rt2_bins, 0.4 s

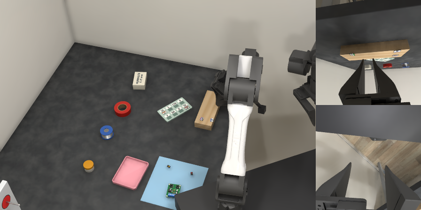R 224 -94 910, -10 -5 -99, -1 100 -5, 75. L 477 152 832, 48 52 -70, -75 66 -2, 19. Camera -657 665 2192, 65 -17 -74, -32 -95 -7

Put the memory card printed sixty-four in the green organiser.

0 128 128 128 128 128 128 0 148 108 128 127 126 113 192
